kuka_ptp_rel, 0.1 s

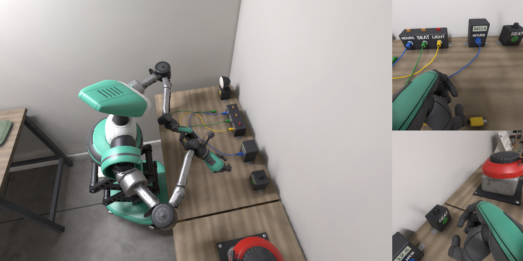R joints 97 64 -76 129 -144 100 -33, 568 -250 173, 69 19 -70, 26 -97 0, 7, tips 18 31 106, 18 63 108, 6 44 74, -10 40 66, -22 39 60. L joints 110 37 -103 139 -139 75 -41, 412 -40 65, 8 -54 -84, -96 -26 8, 7, tips 18 -31 106, 18 -63 108, 6 -43 75, -10 -40 66, -22 -39 60. Torso joints 157. Base. Camera 312 -731 1185, 11 57 -81, 98 -20 0

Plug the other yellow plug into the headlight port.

R: PTP_REL {A1 -0.12, A2 -0.03, A3 -0.11, A4 -0.02, A5 -0.12, A6 -0.05, A7 0.08}
R: GRIP(7.4)
L: PTP_REL {A1 0.86, A2 -0.23, A3 -1.92, A4 0.34, A5 -1.09, A6 -1.66, A7 -2.45}
L: GRIP(7.1)
